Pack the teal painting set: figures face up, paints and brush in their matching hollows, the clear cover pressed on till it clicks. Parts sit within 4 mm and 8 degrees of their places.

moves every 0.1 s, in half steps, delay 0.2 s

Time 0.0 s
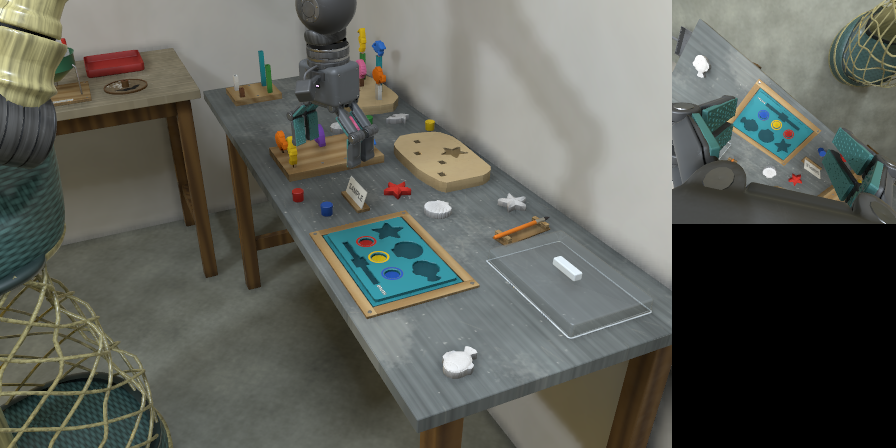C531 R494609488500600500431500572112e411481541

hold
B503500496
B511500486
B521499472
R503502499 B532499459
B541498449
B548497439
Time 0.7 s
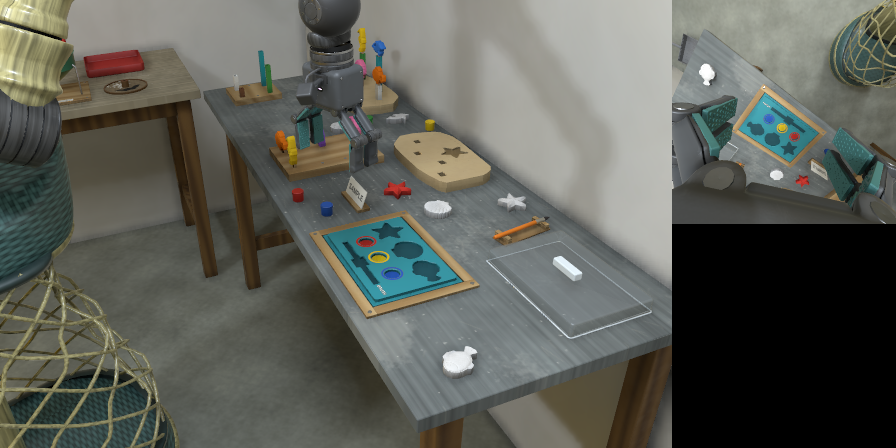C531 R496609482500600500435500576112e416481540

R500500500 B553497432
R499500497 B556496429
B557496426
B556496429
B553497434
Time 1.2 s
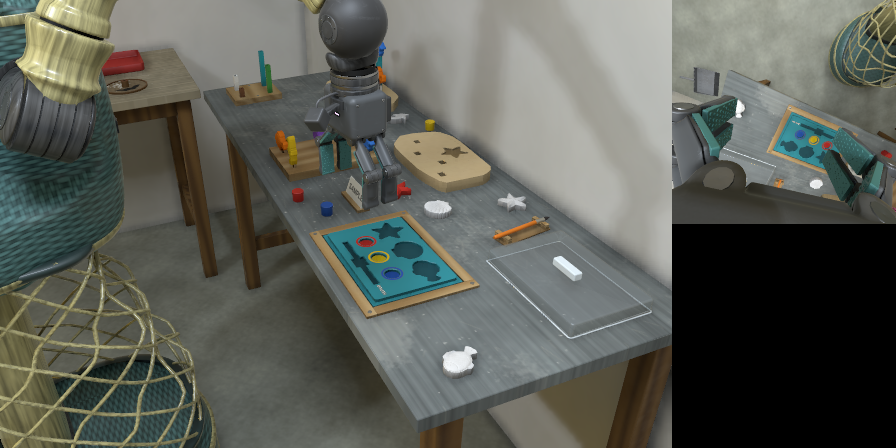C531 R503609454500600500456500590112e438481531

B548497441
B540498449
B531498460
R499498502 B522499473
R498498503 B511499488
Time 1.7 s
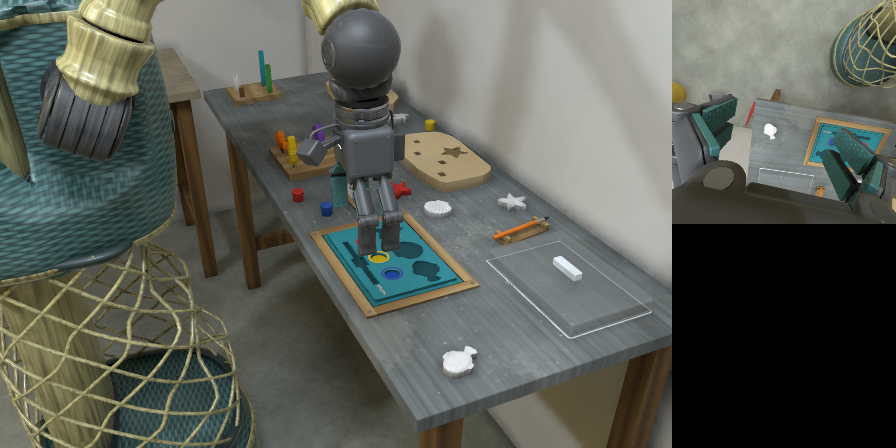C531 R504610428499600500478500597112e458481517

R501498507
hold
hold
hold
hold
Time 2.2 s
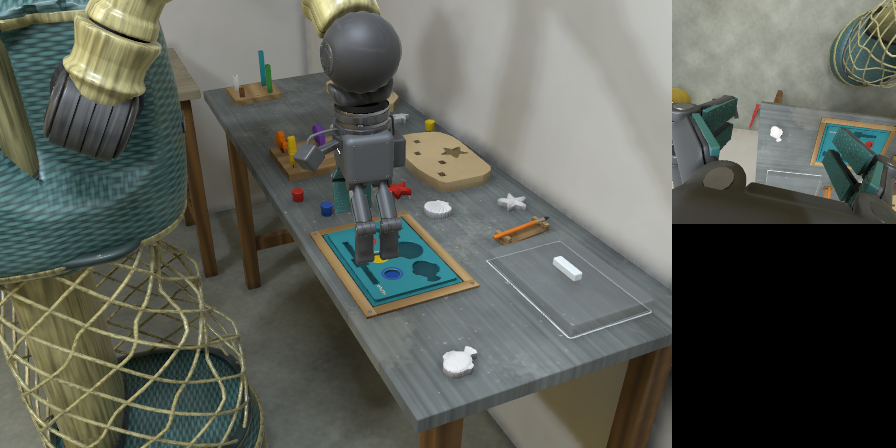C531 R503609425500600500481500598112e463481514

hold
hold
hold
hold
R509512505500500500460 B500500500
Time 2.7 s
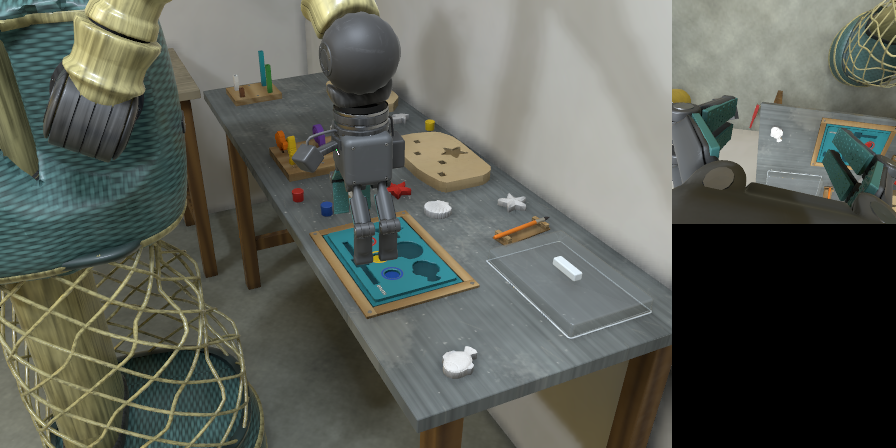C531 R503609425500600500481500598112e462481514

R518526508500498500460
R535548511500498500460
R548566516500496500460e547528483
R557578521e556536483
R562582524499496497500e556538479
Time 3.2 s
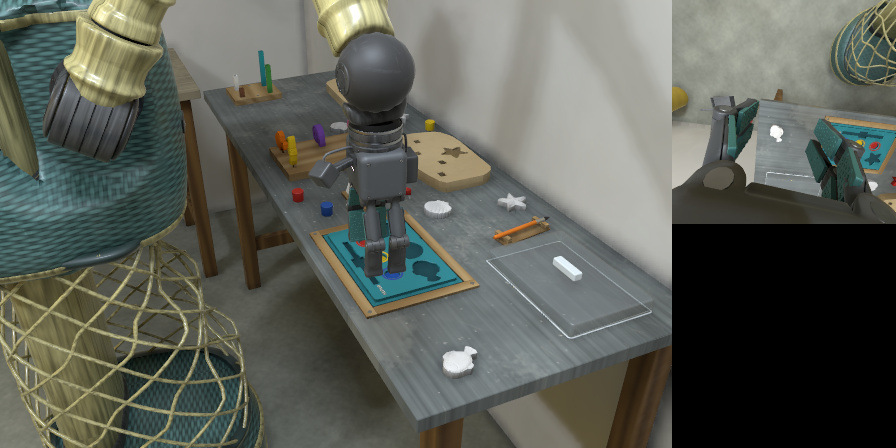C531 R509617427499600500480500598061e466483512

R563584522499494497500e557540477
R562584521e558544475
R563586522501496498500e557548477
R561584523501494498500e556550479
R554576519
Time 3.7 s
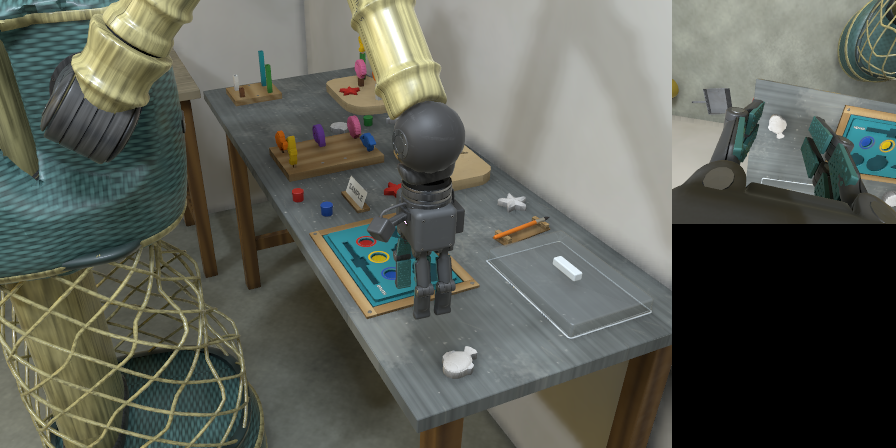C531 R525640433499600500476500597061e483495507

R544566516499496497500
R528552511
R513534505
R503520502
R502510501
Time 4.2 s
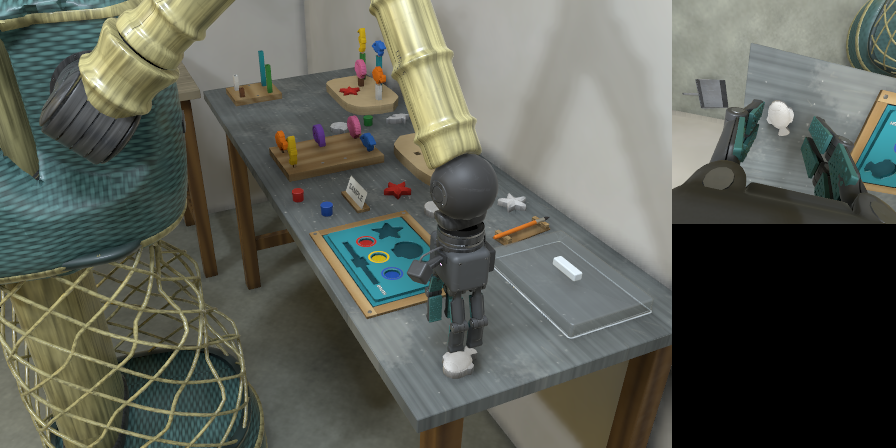C531 R537659437500600500473500596061e495507502

hold
hold
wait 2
R500500500
hold
hold
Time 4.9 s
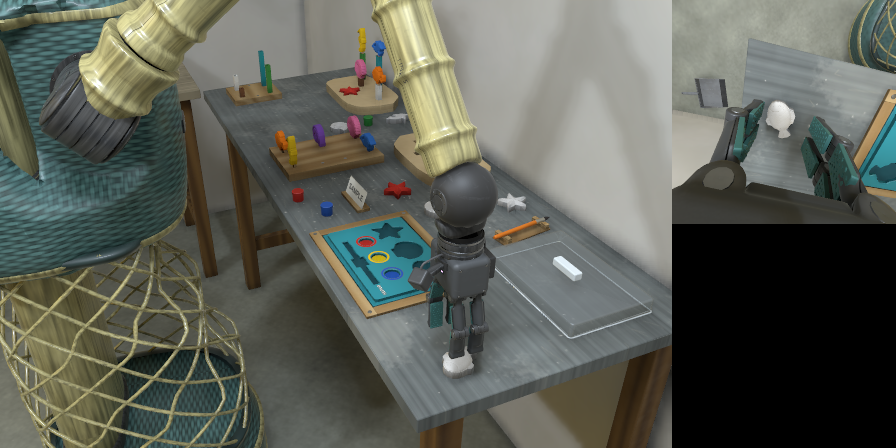C531 R537661437500600500473500596061e496508500

hold
R501512498
R502526497e516520493
R502538497
R502540497
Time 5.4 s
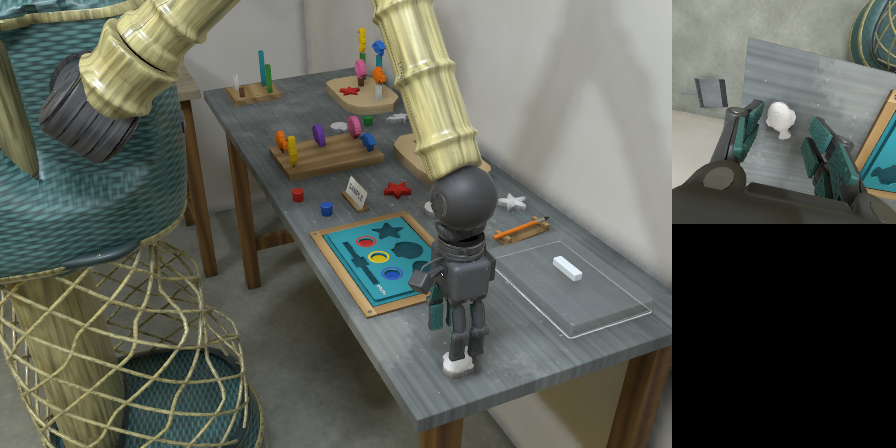C531 R537663437500600500473500596061e497509499

R499534497
R498526499
R499518502
R499510502
hold
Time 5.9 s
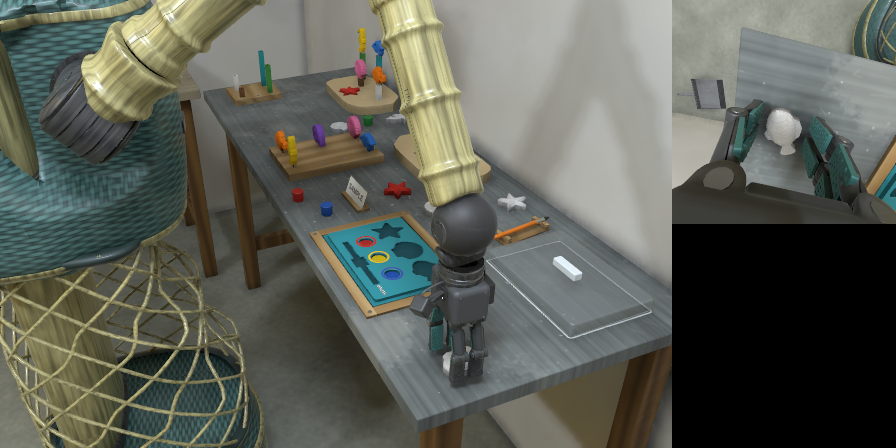C531 R537672436500600500473500596061e501515495

hold
hold
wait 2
R500500500500500500481
hold
hold
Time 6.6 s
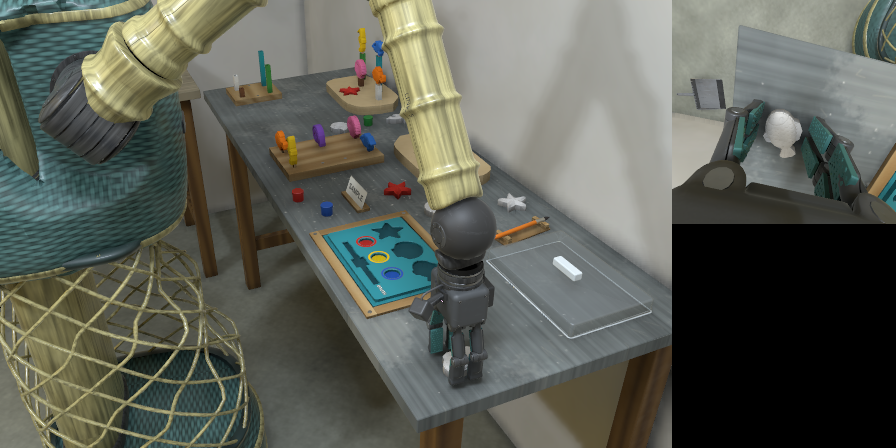C531 R537673436500600500473500596061e502515494

hold
R499496502
R499488502
R499476502
R499462502
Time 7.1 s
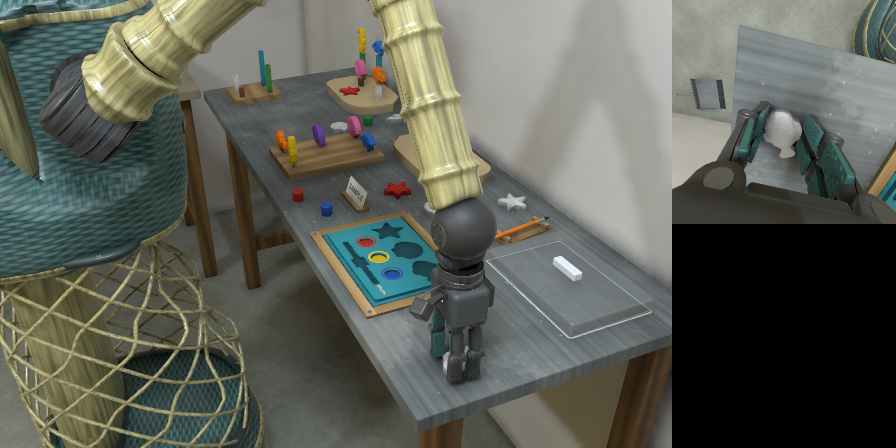C531 R537673436500600500473500596045e502515494

R499454502e485480531
R500458500e489484528
R500470500e490488517
R500484500e493494508
Re498498503
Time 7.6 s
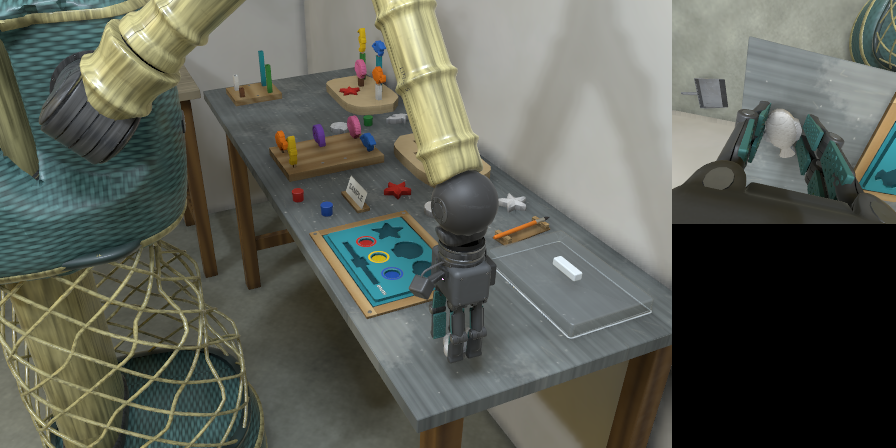C531 R537663436500600500473500596045e498510499

hold
hold
R499498511500510500500
R498496524500522500500
R499494543500536500500
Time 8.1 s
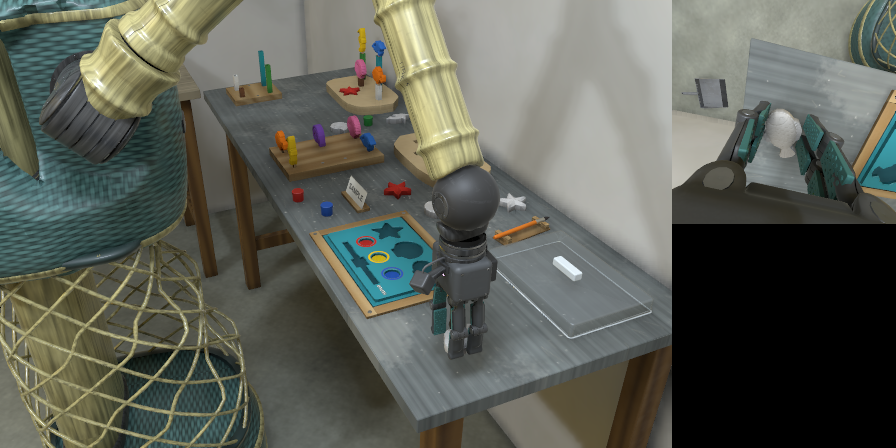C531 R537662436500600500473500596045e497509500

R499492559500550500500
R498490568500560500500e499516598
R500490573502564501500e497520606
R499490575502564501500e492522603
R498490572500564500500e487522600
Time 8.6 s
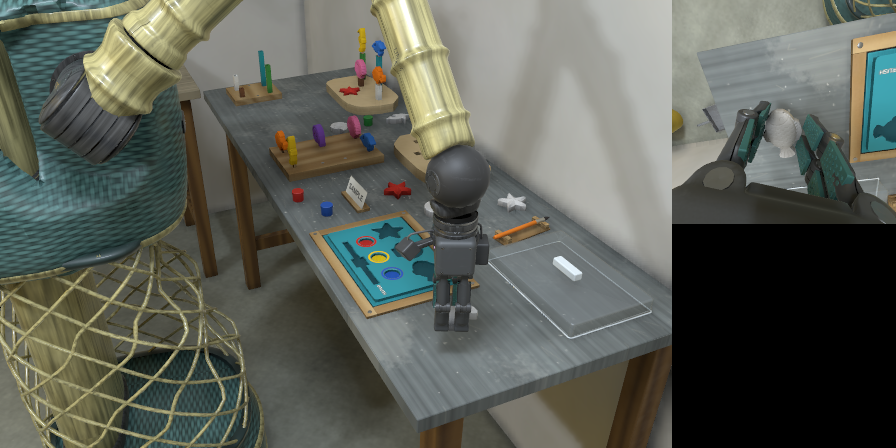C531 R537660450500600500517500599045e497511517

R497492574500566500500e480508580
R499494575502566501500e471486543
R498496572503566499500e467472518
R498498572503566499500e466468511
R500500573502566501500e469470510
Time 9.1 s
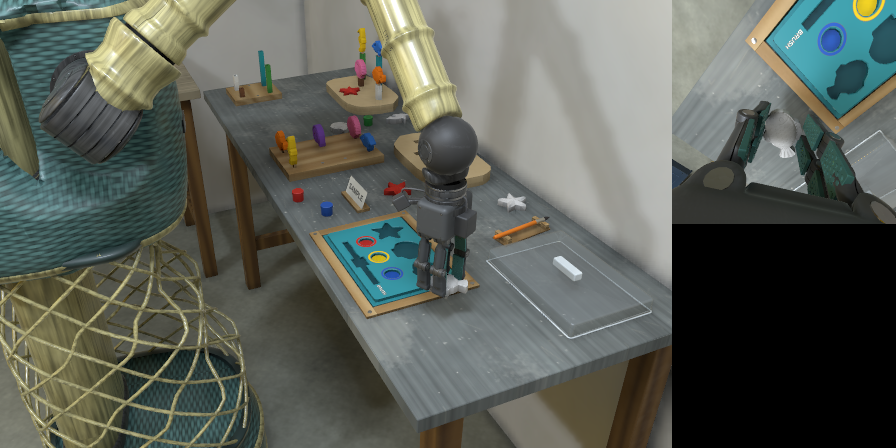C531 R536658470500600500571500570045e492514541

R499500575502566501500e472476512
R498500572502566501500e473478515
R497502570500566500500e474480513
R497510565501558498500e482488508
R499518555501548498500e493494501
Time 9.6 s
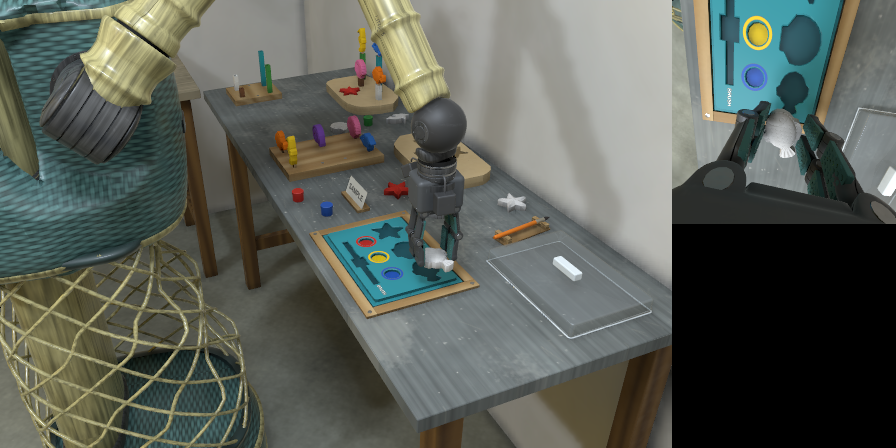C531 R536659490500600500599501515045e484507545

R499526534502532501500e507496479
R501528514502514501500e516496463
R501522503e515500469
R500512500e509502484
hold
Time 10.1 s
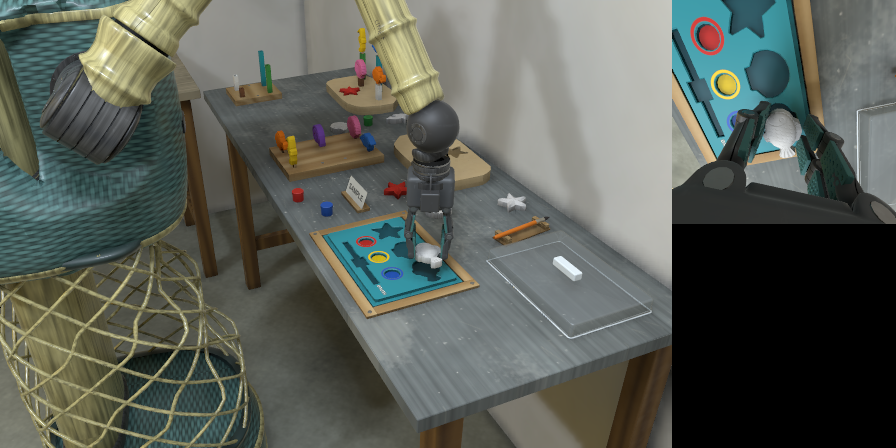C531 R536664500500600500599500484045e483506543

R499500502
R500500500500502500500
hold
hold
hold
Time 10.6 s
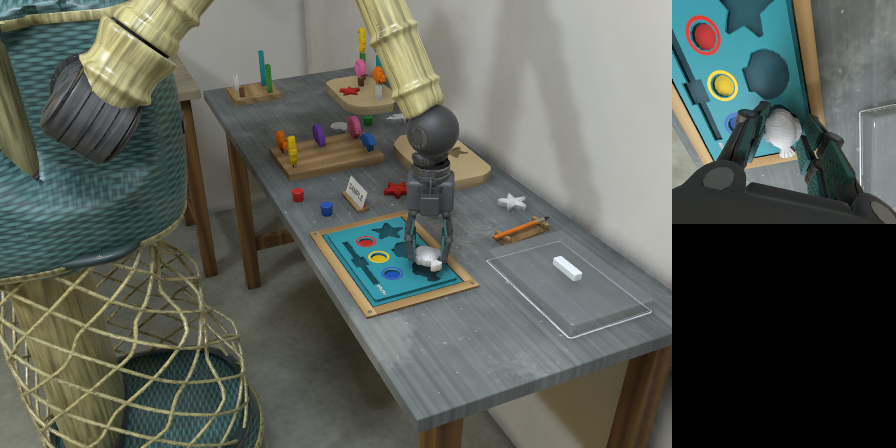C531 R536666500500600500599500483045e484506541

R497510498
R493522496
R495526497
R499522497
R500516500
R499510502
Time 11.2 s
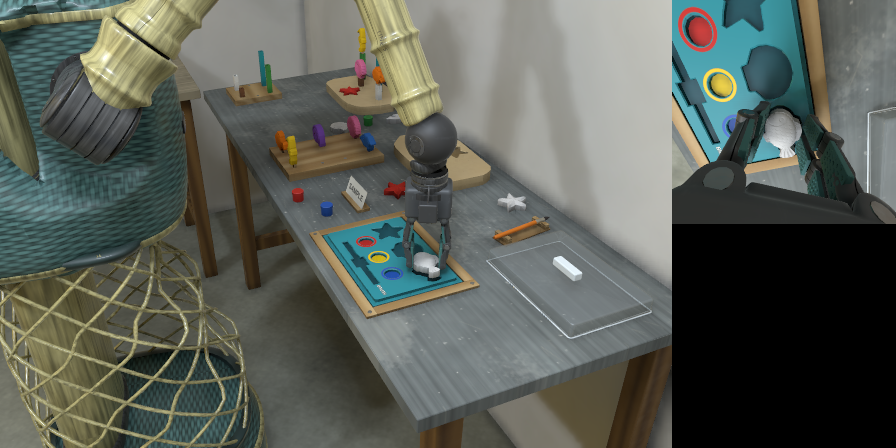C531 R535669500500600500599500483045e487507539

hold
hold
hold
R500502500500502500510
R500502500500500500508
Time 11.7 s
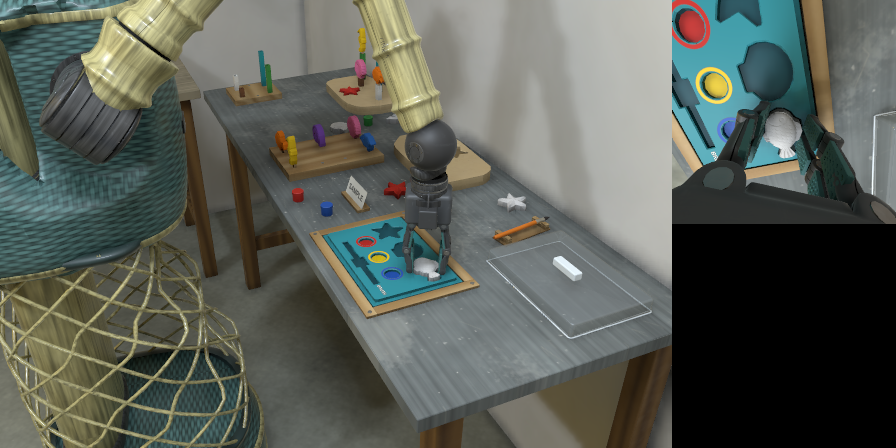C531 R535672500500600500599500483045e489509538

hold
hold
hold
hold
R500482500
R500464504500500500518
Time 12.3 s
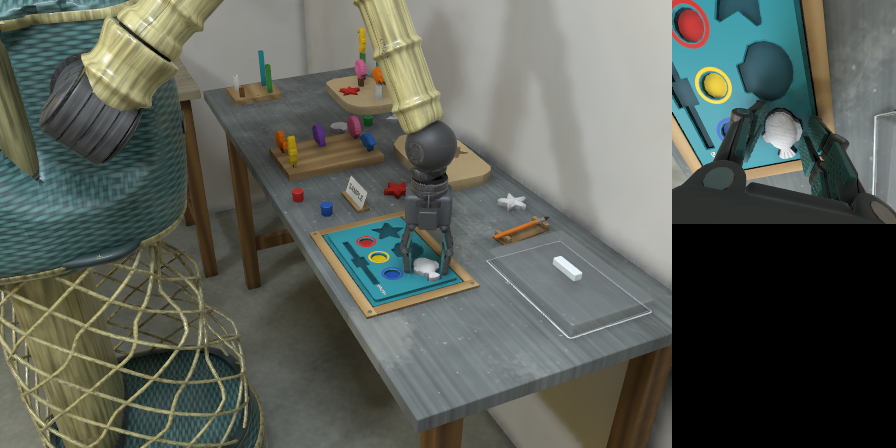C531 R535672500500600500599500483054e489509538

R505448528500492500500e461468519
R513444554498482499500e454462515
R523460577500472500500e463470513
R530480597500466500500e476484509
R534488607500464500500e485492510
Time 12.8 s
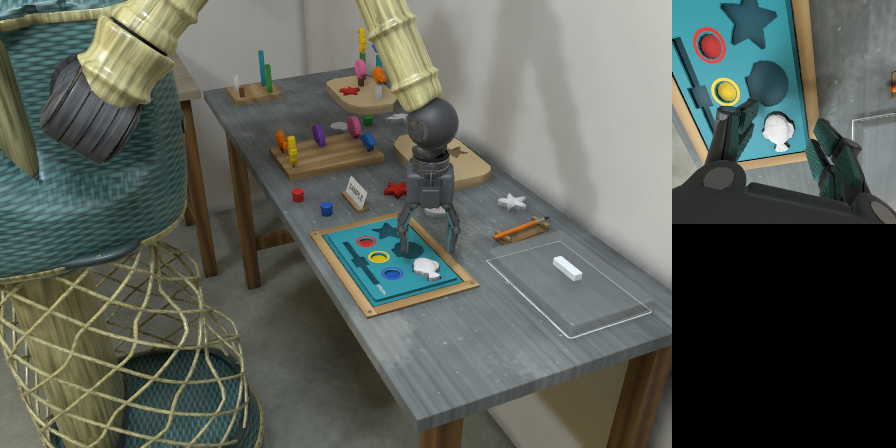C531 R536662506500600500599500490072e481503541

R533488608500464500500e490494506
R531488607500464500500e494498510
R530490605502464501500e499502506
R530496597503466499500e507508504
R525506581501472498500e515510495
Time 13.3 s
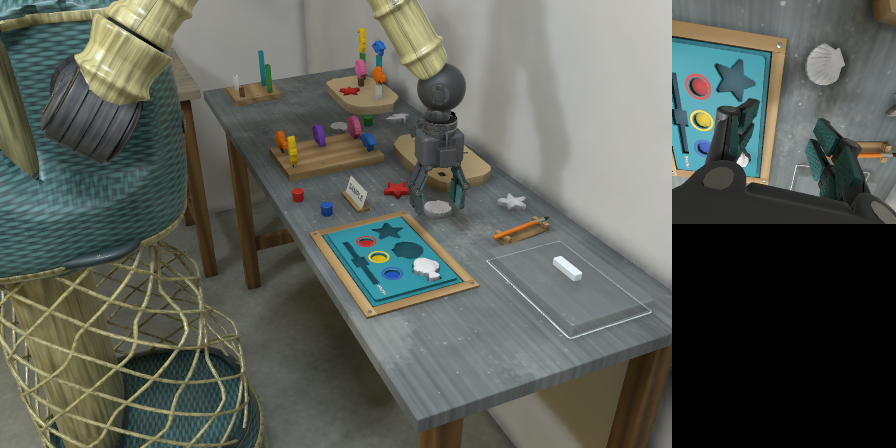C531 R545658534500600499597500523072e477501545

R516518553500482500500e522514490
R507526525502490501500e522518494
R502522508e515512497
R499514502e511506497
R500506500e505502496
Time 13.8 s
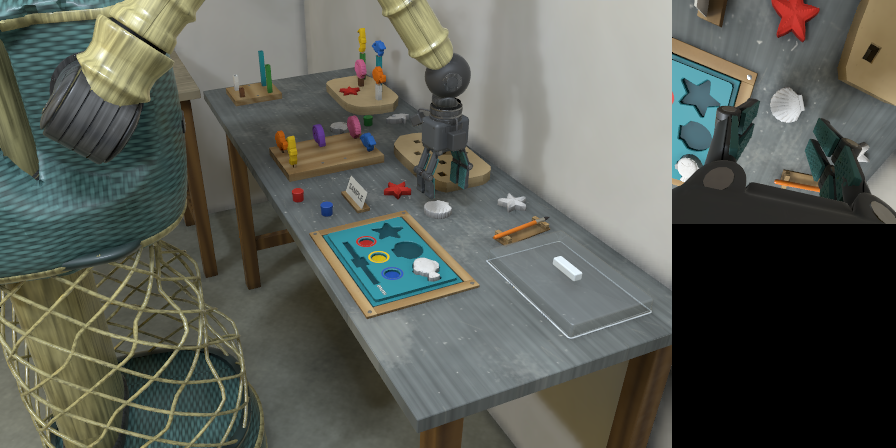C531 R550661552500600500590501544072e480504546

hold
hold
hold
hold
R501510498
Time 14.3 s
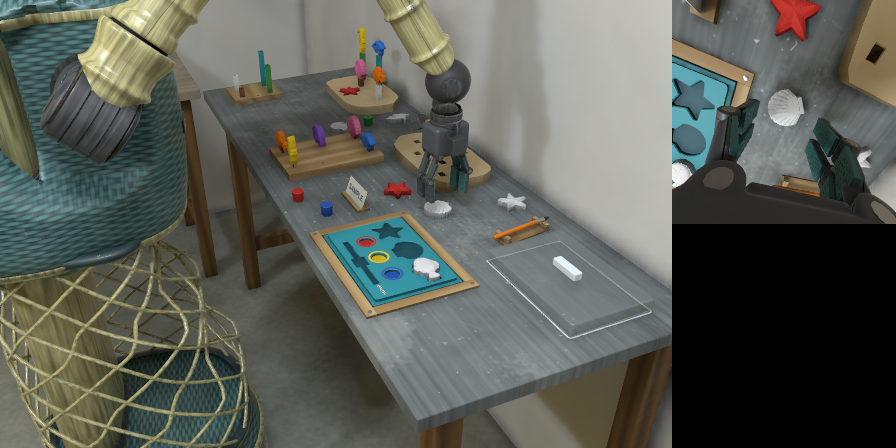C531 R550663552500600500590500544072e482505546

R501524498
R501536498500502500500
R500540500
R500534500
R500522500
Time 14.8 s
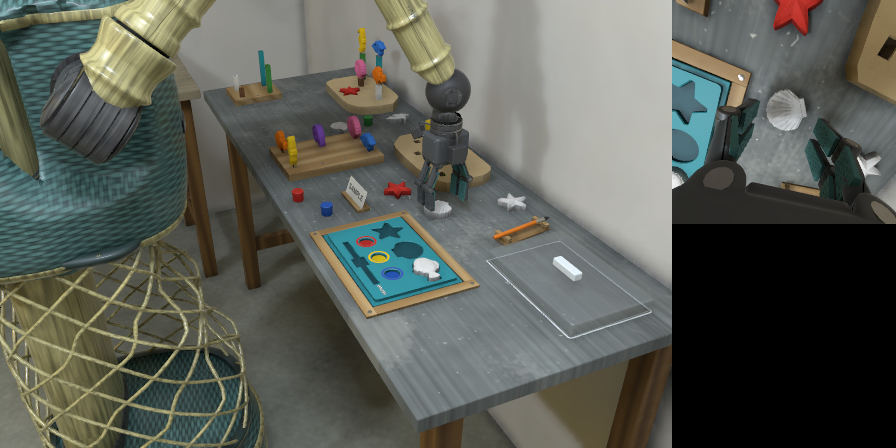C531 R550669552499600500590500543072e484508546

R500514500
R500508500
hold
hold
hold
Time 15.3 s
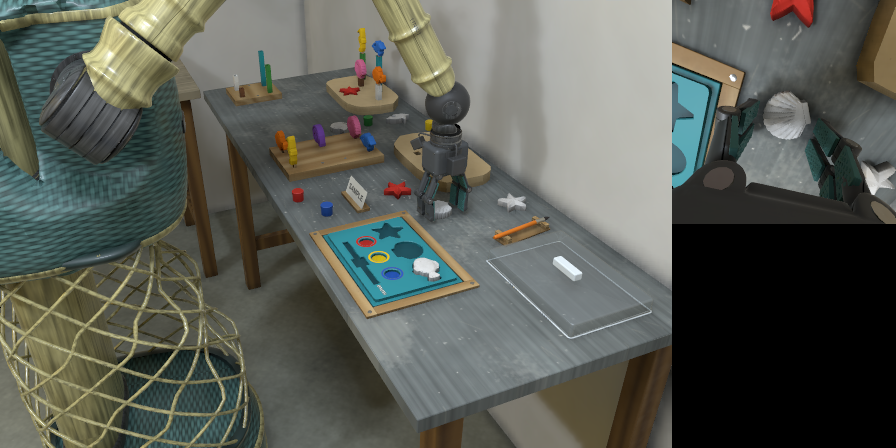C531 R550674552500600500590500543072e488512546

R499502502
R499504502500500500482
hold
hold
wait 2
R500500500
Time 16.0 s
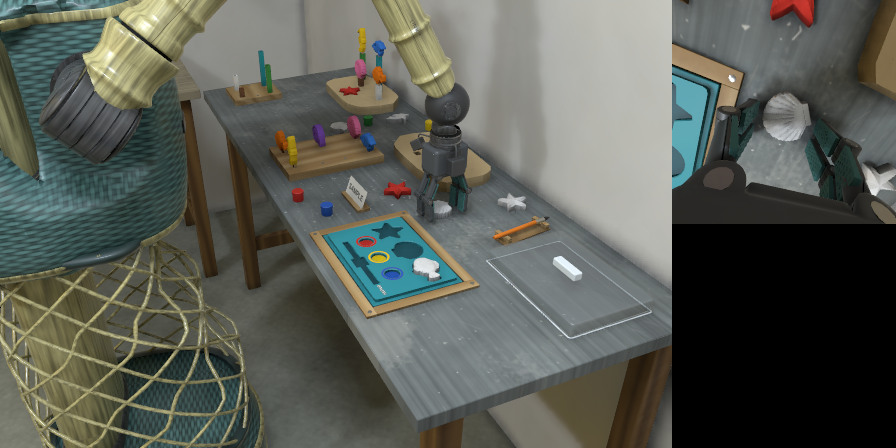C531 R550674552500600500590500543072e488512546

hold
hold
R500498500
R500490500
R500478500
R498462499
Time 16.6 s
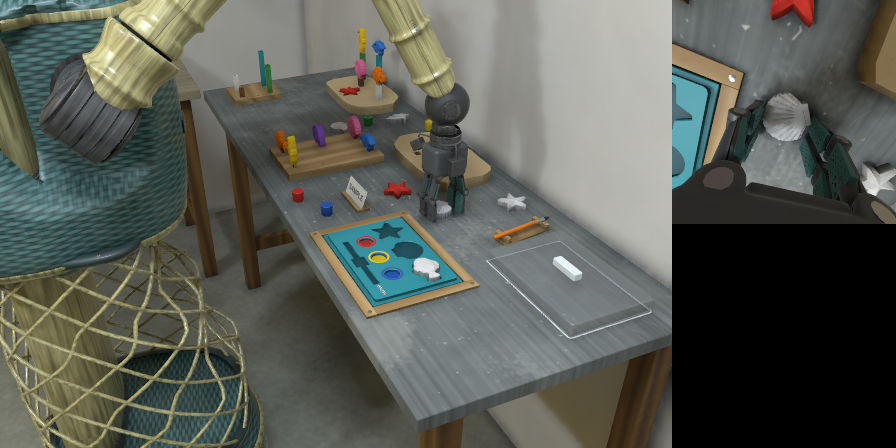C531 R550674552500600500590500543058e488512546

R498452499
R497458501
R500470500
R500486500
hold
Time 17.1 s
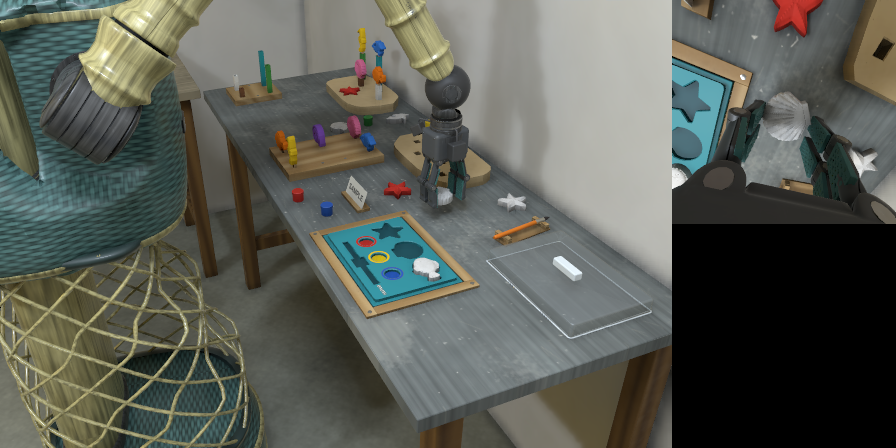C531 R550665552500600500590500543058e483506546

hold
R498498496500492500500
R493498492500480500500
R489498482500464500500
R484498475500450500500
